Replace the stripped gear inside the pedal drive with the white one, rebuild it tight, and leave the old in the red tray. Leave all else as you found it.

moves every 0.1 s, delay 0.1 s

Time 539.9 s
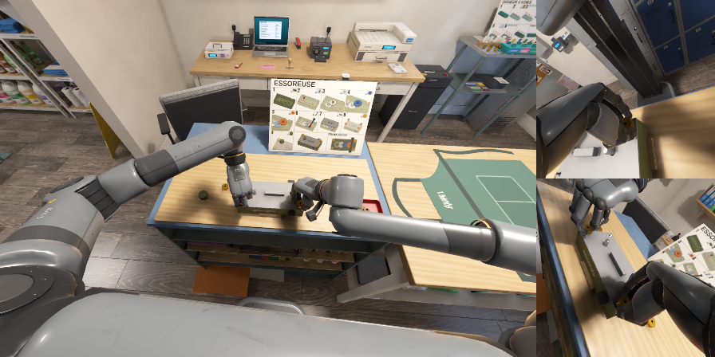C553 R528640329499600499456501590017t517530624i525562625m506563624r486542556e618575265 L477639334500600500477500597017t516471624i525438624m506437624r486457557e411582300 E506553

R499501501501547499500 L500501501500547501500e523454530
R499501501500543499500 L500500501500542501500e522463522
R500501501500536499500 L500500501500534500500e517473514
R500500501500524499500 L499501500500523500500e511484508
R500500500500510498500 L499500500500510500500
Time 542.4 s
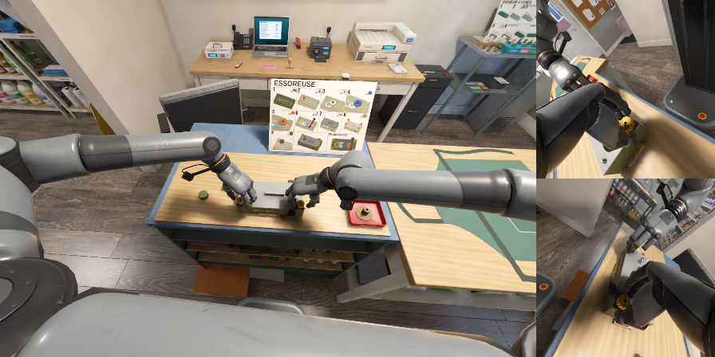C553 R529640329501600500402501518033t517522624i526571625m506571625r487540566e616552278 L477639334499600500408499538033t517478623i526428625m506429624r487460567e394555295 E506553

R499498499499460501500 L500500499501461500500
R498498499499463501500 L501500499501464499500
R498499500499466500500e478508521 L503499499501467499500
R499500500499466499500 L502499499501467499500e489522478
R500500501499464499500 L502500499501464499500
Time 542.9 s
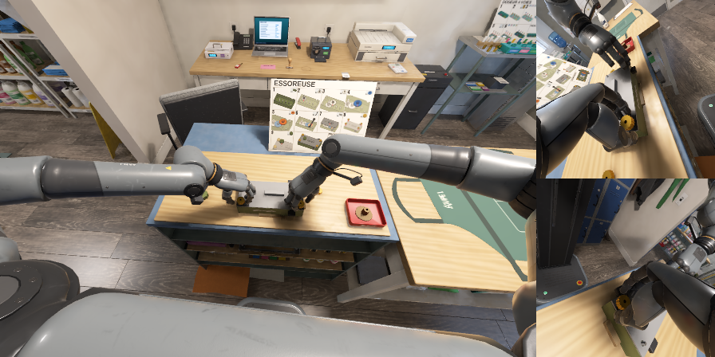C553 R529640329500600501413500451033t517522624i526571625m506571625r487540566e607557288 L477639334498600500405498469033t517478623i526428625m506429624r487460567e386553285 E506553

R499500501499459499500 L500500498501459500500
R499500501500454500500 L501499499501455500500
R499500501500451500500e466501520 L501499500502451500500
R499500501500450499500 L502499501502449500500e518547499
R499499501500449499500 L502499501501449500500
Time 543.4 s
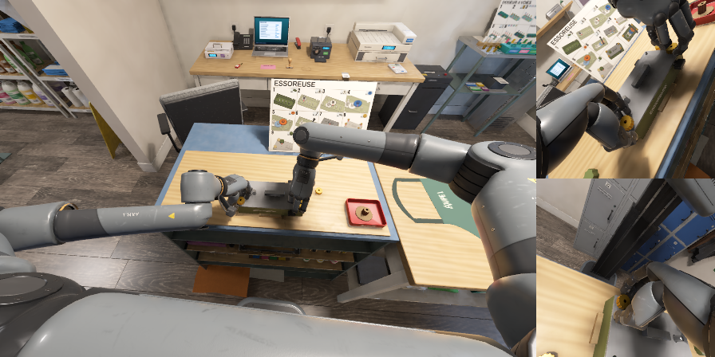C553 R529640330499600500475500403033t517522624i526571625m506571625r487540566e591560299 L477639333499600499456499410033t517478623i526428625m506429624r487460567e386573275 E506553

R499499500500450499500 L502499501501451501500
R500500499500458499500e481495508 L501499501501458501500e535539510
R500500499500469499500 L501499501501468501500
R500500499500483499500 L501499501500483501500
L500500500500495501500
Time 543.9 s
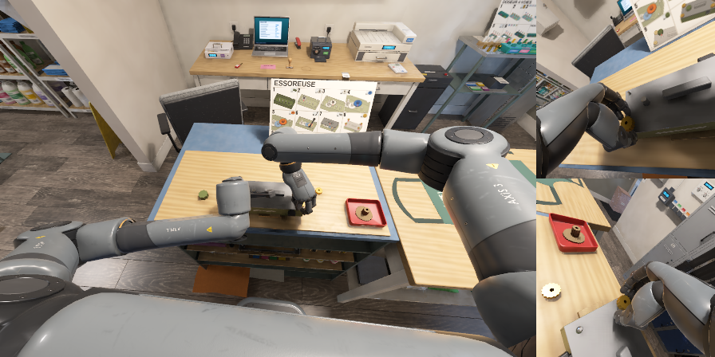C553 R529640330499600500554500416033t517522624i526571625m506571625r487540566e579558304 L477639334500600501537500407033t517478623i526428625m506429624r487460567e401594279 E506553

hold
hold
R500500499t500503500i500495500m500497500 L500499500t500497500i500503500m500503500
R500500498t500505500i499493500m500495500 L500499501500501501500t500495500i500505500m500505500
R500500498501501500500t500505500m500495500
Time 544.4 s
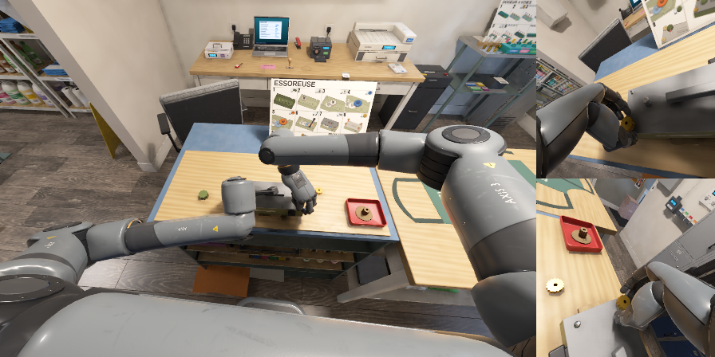C553 R529640330500600500558500419032t517522624i526571625m506571625r487540566e579558304 L477639334500600501541501409032t517478623i526429625m506429624r487460567e403596279 E506553

Rt500505500i499493499m500495500 L499500500t500496500i500505500m500505500
Rt500504500i499493499m500495500 L499500499500501500500t500496500i500505500m500505500
R500500500500501500500t500499500i500496500m500495500 Li500505500m500505500
Ri500499500m500495500 L500500500t499502500i500505500m500505500
R499500500500503500500m500497500 L500500500500503500500t499499500i500502500m500501500
